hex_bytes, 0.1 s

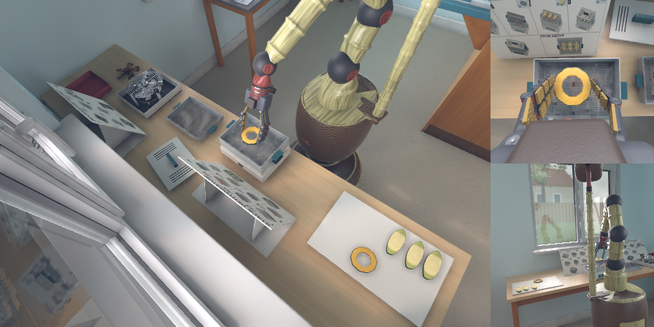R -73 859 642, -25 91 -33, -77 2 64, 83. Base. Camera 1780, -10 86 50, 99 11 0

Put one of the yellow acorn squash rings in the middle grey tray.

7BF8CB8187F4801821624800800800
